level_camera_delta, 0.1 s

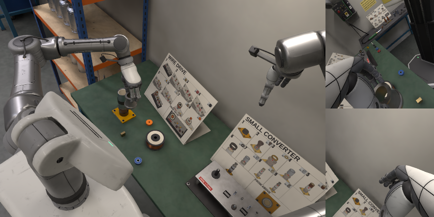R 373 482 517, 0 100 0, 63 0 77, 104, tips 9 -10 133, 25 112 135, 7 113 135, -11 113 131. L -76 783 744, 1 100 0, -57 0 82, 44, tips 13 -18 134, 26 -78 136, 6 -79 135, -12 -47 60. Base. Camera 1048, 7 75 65, 100 -9 0

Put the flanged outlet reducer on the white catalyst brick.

R500500500 L477485545501499501485t500481497i499510498m500508498r500500500 B500500500
